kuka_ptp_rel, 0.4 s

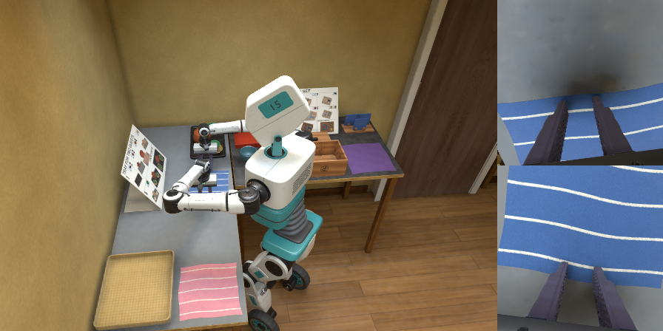R joints 78 16 -82 59 -94 88 -85, 562 -96 820, -8 11 -99, 80 60 0, 36. L joints 85 33 -98 109 -101 74 24, 428 84 819, 8 -11 -99, 80 61 0, 36. Torso joints 324. Base. Camera -522 1103 2227, 42 -63 -65, -83 -56 0

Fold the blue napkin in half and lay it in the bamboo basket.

R: PTP_REL {A1 -0.57, A2 -0.40, A3 -0.27, A4 -0.82, A5 -0.28, A6 -0.67, A7 -0.42}
L: PTP_REL {A1 -0.64, A2 -0.16, A3 -0.38, A4 -0.50, A5 -0.65, A6 -0.57, A7 -0.17}
